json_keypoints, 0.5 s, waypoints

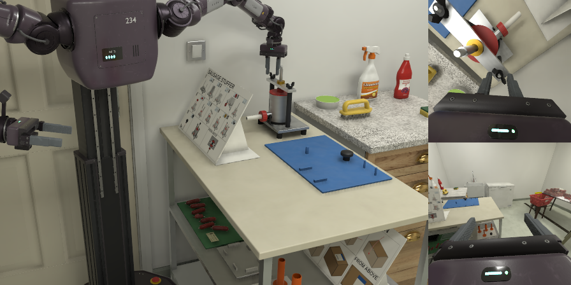R 340 -281 336, 54 83 -14, 84 -53 12, 110. L -74 819 243, 0 0 -100, -86 -51 0, 33. Base. Camera 1532 -673 821, -74 54 -39, 59 81 0
{"right": {"points": [274.7, -380.4, 353.3, 285.2, -246.7, 328.4, 394.4, -315.5, 343.6]}, "left": {"points": [-74.8, 819.3, 362.5, -97.5, 805.3, 242.5, -51.5, 832.3, 242.5]}, "base": [0.0, 0.0, 0.000]}

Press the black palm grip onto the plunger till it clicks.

{"right": {"points": [274.6, -380.9, 353.2, 285.0, -247.1, 328.5, 394.3, -316.0, 343.4]}, "left": {"points": [-11.1, 851.1, 394.7, -19.2, 841.0, 272.4, 15.3, 881.1, 278.4]}, "base": [0.0, -0.1, 0.000]}
